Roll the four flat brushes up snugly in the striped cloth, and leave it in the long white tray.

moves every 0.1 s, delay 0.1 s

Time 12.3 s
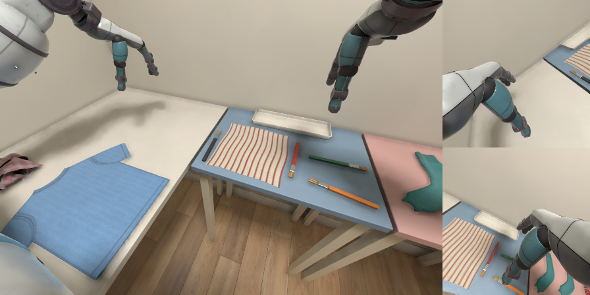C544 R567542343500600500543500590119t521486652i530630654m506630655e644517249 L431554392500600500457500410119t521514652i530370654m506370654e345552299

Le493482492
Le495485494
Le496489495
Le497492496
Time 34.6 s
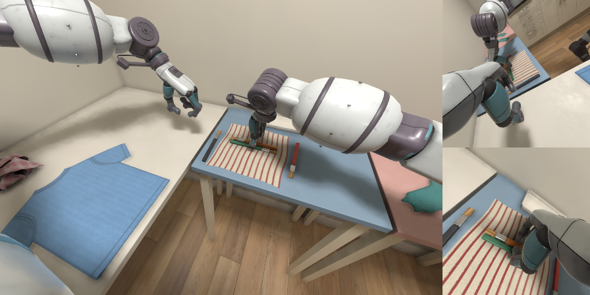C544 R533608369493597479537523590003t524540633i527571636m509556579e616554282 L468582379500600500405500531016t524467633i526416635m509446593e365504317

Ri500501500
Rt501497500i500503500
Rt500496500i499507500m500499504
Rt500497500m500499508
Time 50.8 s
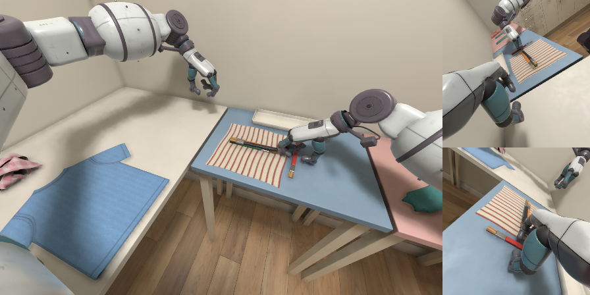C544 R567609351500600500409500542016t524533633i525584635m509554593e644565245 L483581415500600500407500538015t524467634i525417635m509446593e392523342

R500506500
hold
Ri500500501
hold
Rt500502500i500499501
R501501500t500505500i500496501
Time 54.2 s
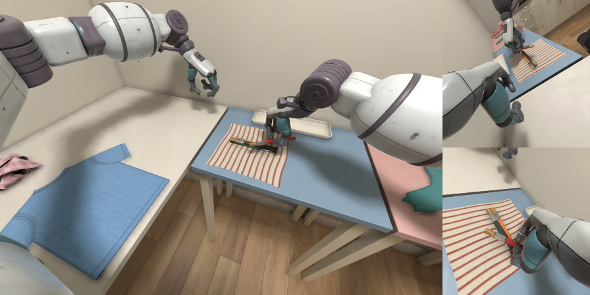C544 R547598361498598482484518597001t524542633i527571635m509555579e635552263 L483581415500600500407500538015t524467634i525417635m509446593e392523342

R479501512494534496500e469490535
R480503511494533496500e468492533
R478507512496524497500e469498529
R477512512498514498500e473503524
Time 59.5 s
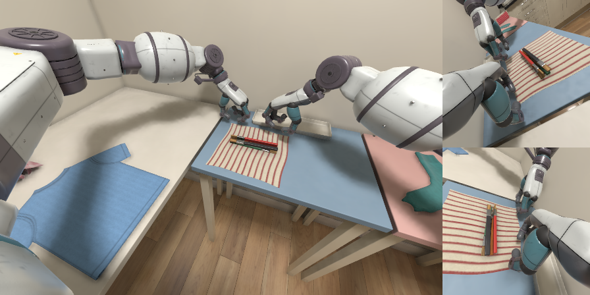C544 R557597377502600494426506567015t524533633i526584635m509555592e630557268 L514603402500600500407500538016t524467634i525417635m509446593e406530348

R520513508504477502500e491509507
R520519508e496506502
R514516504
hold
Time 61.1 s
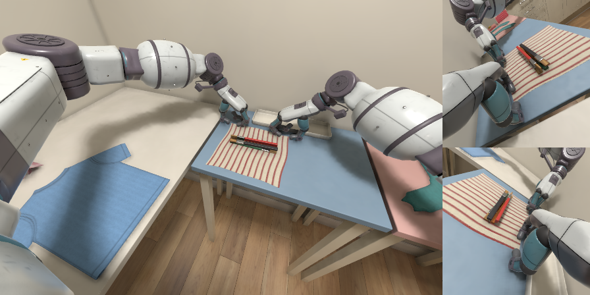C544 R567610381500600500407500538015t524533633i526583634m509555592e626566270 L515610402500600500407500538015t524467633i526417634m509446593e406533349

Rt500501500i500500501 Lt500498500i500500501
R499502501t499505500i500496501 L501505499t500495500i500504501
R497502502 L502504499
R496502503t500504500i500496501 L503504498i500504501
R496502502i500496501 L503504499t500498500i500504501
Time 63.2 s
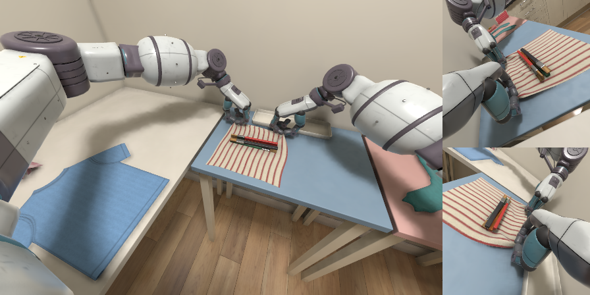C544 R563606382500600500407500538000t524548633i528565635m509554589e625563271 L517606400500600500407500538000t523452632i528435635m509446588e406532348

Rm500500496 Li503515491m500500496
Rm500500496 L499500500m500500496
Rm500500496 Lm500500496
Rm500500496 Li503516490m500500496
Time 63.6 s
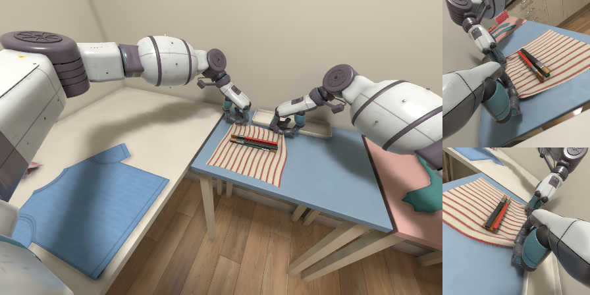C544 R563606382500600500407500538000t524547633i528564635m509554585e625564271 L517606400500600500407500538000t523451632i528435635m509446583e406531348

Rm500500496 Lm500499497
Rm500500496
Rm500501497 Lm500499499
Lt504484491
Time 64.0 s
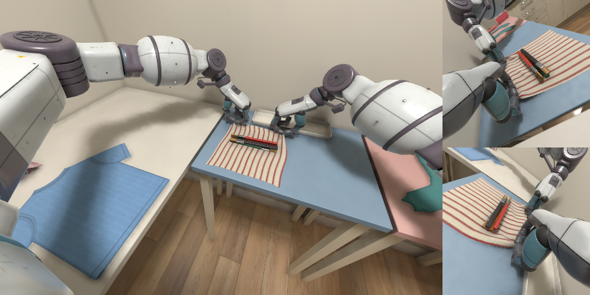C544 R563606382500600500408500538000t524547633i528563635m509554580e625564271 L517606400500600500407500538000t523452632i529435635m509445579e406531348

Rm500501499
hold
hold
hold
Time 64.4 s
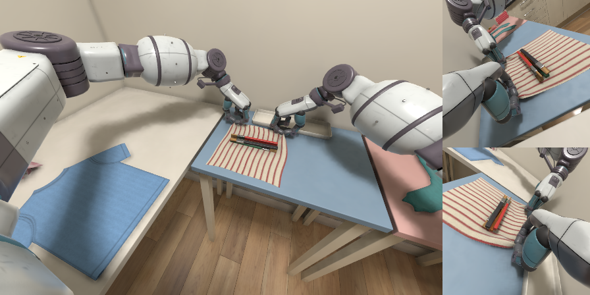C544 R563606382500600500407500538000t524547633i528563635m509556579e625564271 L517606400500600500407500538000t523452632i529435635m509445579e406531348

Rt503518490
hold
hold
hold
hold
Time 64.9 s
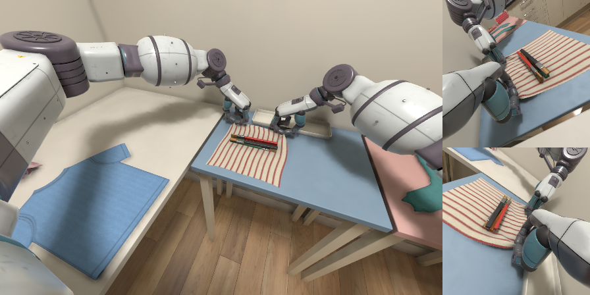C544 R563606382500600500407500538000t523547633i528563634m509556578e625564271 L517606400500600500407500538000t523452632i529435635m509445579e406531348

hold
hold
hold
hold
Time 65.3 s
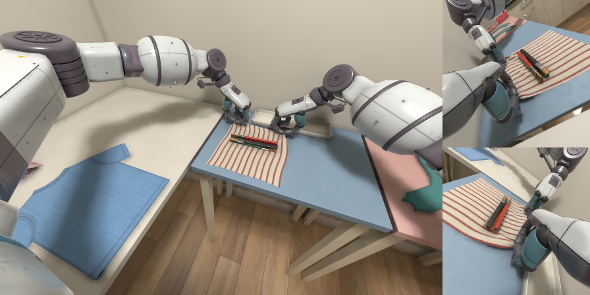C544 R563606382500600500407500538000t523546633i528563634m509556578e625564271 L517606400500600500407500538000t523452632i529435635m509445579e406531348

hold
hold
hold
hold
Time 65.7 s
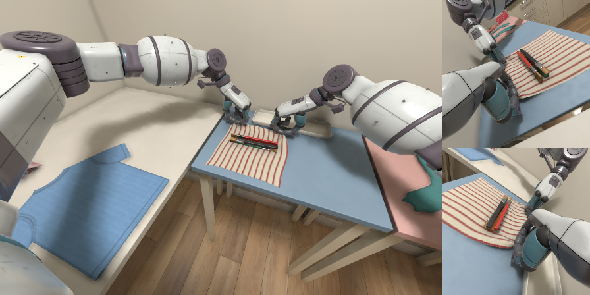C544 R563606382500600500407500538000t524546633i528563634m509556578e625564271 L517606400500600500407500538000t523452632i529435635m509445579e406531348

hold
hold
hold
hold
hold
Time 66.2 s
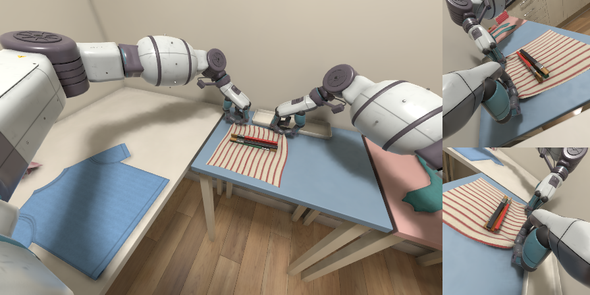C544 R563606382500600500407500538000t523546633i528563634m509556578e625564271 L517606400500600500407500538000t523452632i529435635m509445579e406531348

hold
hold
hold
hold
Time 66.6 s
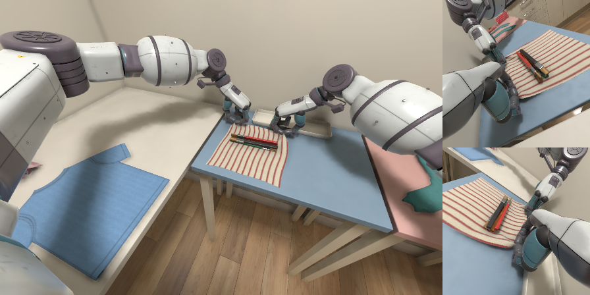C544 R563606382500600500407500538000t523547633i528564635m509556578e625564271 L517606400500600500407500538000t523452632i529435635m509445579e406531348

hold
R497494492503500499500 L497494492503500499500
R494488483506500497500 L493488484506500498500
R492484477508500496500 L490483479508500497500
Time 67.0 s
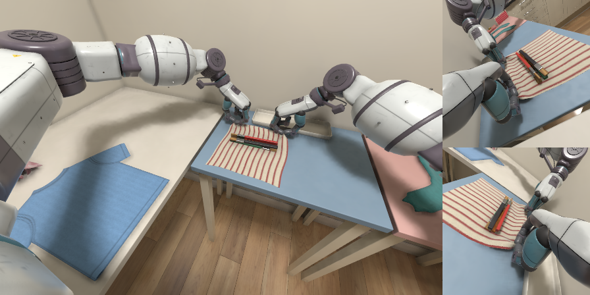C544 R562605380501600502408500538000t523547633i528564635m509556578e626563269 L516605398501600503407500538000t523452632i529436635m509445579e404531347

R491483477509500497500 L490484478508500496500
R491487477509500497500e518495479 L489488479509500496500
R491491477510500496500e519495476 L489492478510500496500
R490494474511499495500e518497475 L489494475511500495500
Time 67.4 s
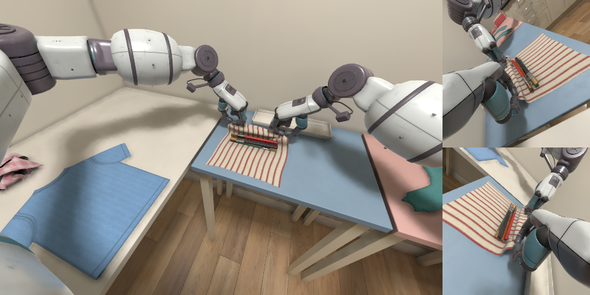C544 R559599371507599516408500538000t523548633i528564635m509556578e634562261 L512599390505599516407499537000t523452632i529435635m509445579e392527342

R489496472512499495500e517501474 L489496473512501494500
R490500475511500496500e514503477 L489500475511501495500
R491505478510500497500e511505479 L490504479510500496500
R492508481509500496500 L492507482509500496500
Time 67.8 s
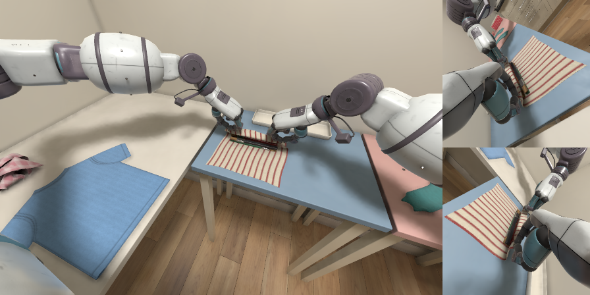C544 R555597362513594532408500538000t523547633i528563635m509556578e641562252 L509598380512594532407499538000t523452632i529435635m509445579e379527334

R492509481509500496500 L492509482509500496500
R491510480508500496500 L491510481509500496500
R492509481508499497500 L492509482508501496500
R495506488505499498500 L495506488505501497500
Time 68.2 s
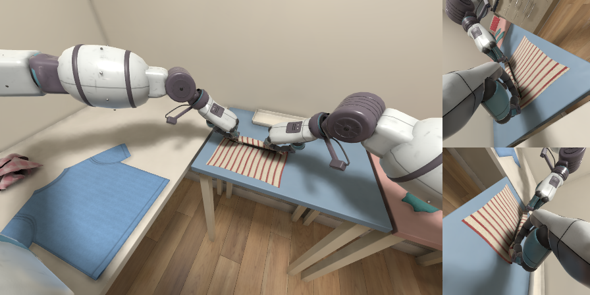C544 R552601354518588543408500538000t523547633i528563635m509556578e645565244 L506601373517588544407499537000t523451632i529435635m509445579e370528328

hold
L500501500
hold
hold
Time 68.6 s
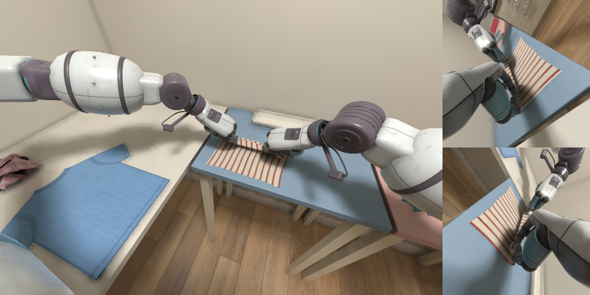C544 R551602352519587546407500537000t524547633i528563635m509556578e646567241 L505602371519586547408500538000t523451632i529435635m509445579e367529325

hold
hold
hold
hold
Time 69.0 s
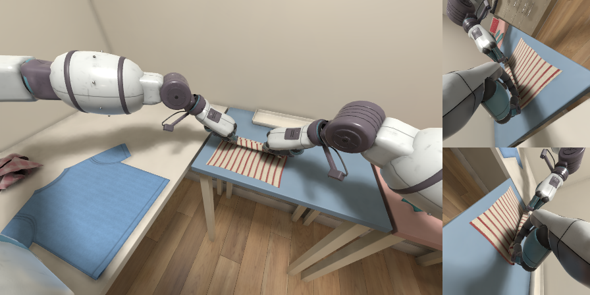C544 R551602352519587546407500537000t524547633i528563635m509556578e646567241 L505602371519586547408500538000t523451632i529436635m509445579e367529325

hold
hold
hold
hold
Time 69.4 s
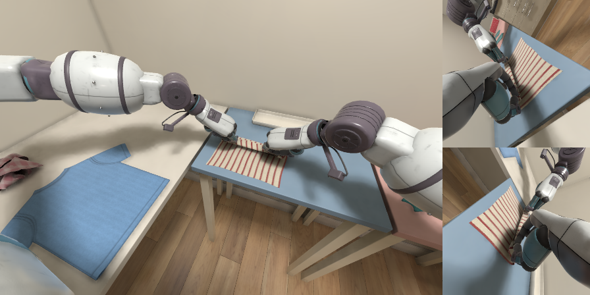C544 R551602352519587546407500537000t524547633i528563635m509556578e646567241 L505602371519586546408500538000t523451632i529436635m509445579e367529325

hold
hold
hold
hold
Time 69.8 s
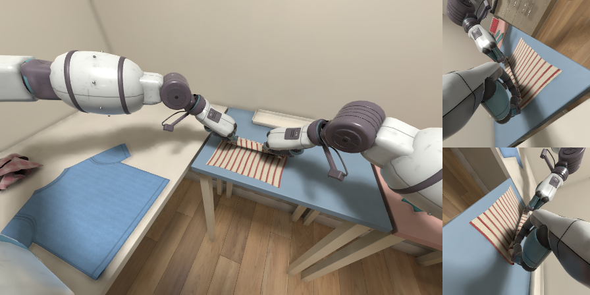C544 R551602352519587546407500537000t524547633i528563635m509556578e646566241 L505602371519586546408500538000t523451632i529436635m509445579e367529325

hold
hold
hold
hold
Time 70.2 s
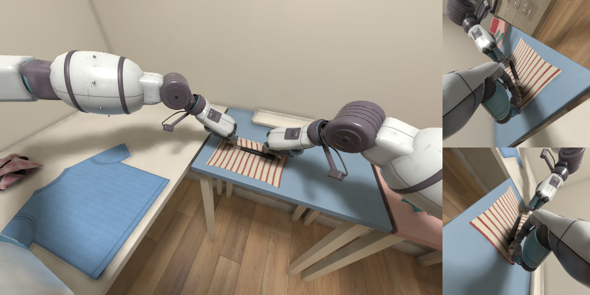C544 R551602352519587546407500537000t524547633i528563635m509556578e646566241 L505602371519586546408500538000t523451632i529436635m509445579e367529325

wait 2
R501500497t502516491i503486490m500500501 L498500499t503485492i502514491
R501500495t501507495i501496495m500499505 L495500497t502494496i500504496m500501505
R501500493t500494499i498511499m500498509 L494500496t501507500i498490499m500499509
R501499492t500487501i498517501m500500508 L493499495t501513501i497484500m500501513
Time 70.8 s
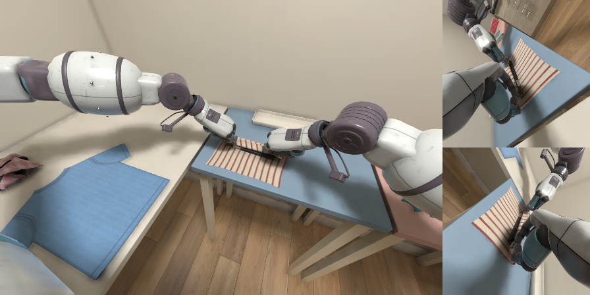C544 R552602351519587546407500538000t524548632i528565634m509555581e646567240 L504602370519586546408500538000t523451632i528434635m509445581e366529324

R499497486t500485502i497518501m500500506 L491497490t501515502i498483501m500503506
R496496480500502501500t500491501i499510501m500500507 L489495483499498500500t500510501i498490501m499501506
R494496479498511505500t500497500 L489495481495489499500t500503500i500497500e486506486
R493497482496521509500 L491497483491479497500
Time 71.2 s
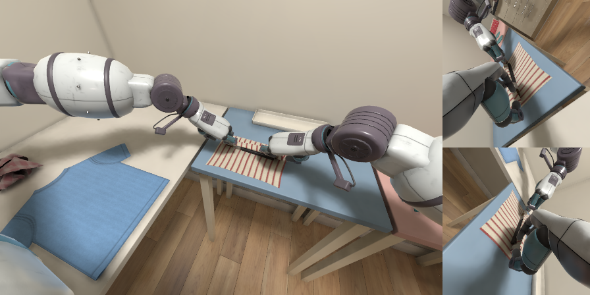C544 R551601344519587545408499540014t524534633i526583635m509554591e648567237 L500601365518587546407500536013t524466633i526417635m508447591e362530320

R494499487494527511500e497512499 L494500486488473496500i500501500
R495500490493530512500i500499500e495513503 L496500489487471495500
R496501491493531513500e493516504 L496500490486469495500
R495501490494532514500e491519506 L496501490485467494500
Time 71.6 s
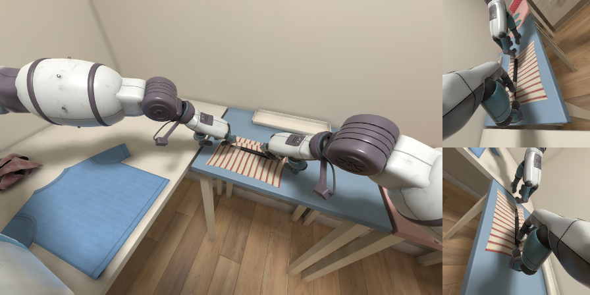C544 R549601338519594530432490572013t524534633i526582635m509554593e647571236 L497601359508593535400509497013t524465633i526418635m508446593e358532317

R495501489493534514500 L495501489485466494500
R495501488492536515500 L494501488484464494500
R495501488492538516500 L494501488483462494500
R496502488492539516500e483520514 L494502488483461494500
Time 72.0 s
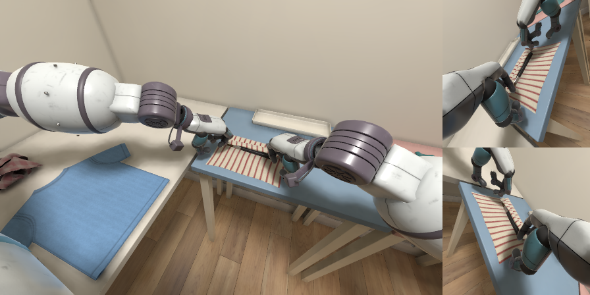C544 R547601333507599513477489597013t524534633i526582635m509554593e642579238 L495601354503599516416511448013t524465633i526418635m508446593e357533316

R496504487492537514500e483519514 L493504488484463495500
R495509484494526510500e487517507 L492508485489473497500e502505503
R493512482496514505500 L492511482493485498500
R495509488498506501500 L495509487
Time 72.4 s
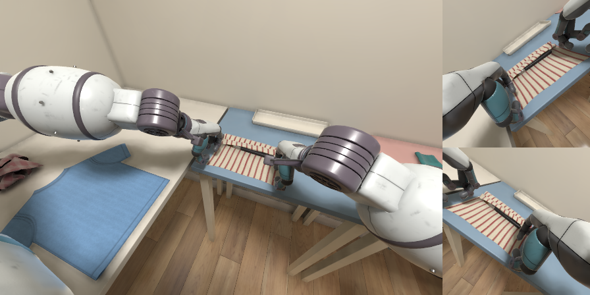C544 R544604326492600504522498598013t524534633i526582635m509554593e636588242 L492604347508600498448503415013t524465633i526418635m508446593e358534317

hold
hold
hold
hold
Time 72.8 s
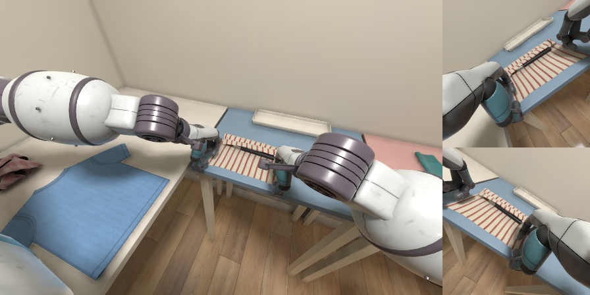C544 R543605324492600503525499597013t524534633i526582635m509554593e635590242 L491605345508600497450502414013t524465633i526418635m508446593e358535317

R500498501i499501500 L501498501t500501500i500499500
R503489510t500496500i499505500 L505489510t500505500i499496500
R506480521t500492500i499508500 L512480520499500501500t500508500i499492500
R504482535497499501500t500491501i499509500 L524481528497500502500t500509502i499491500
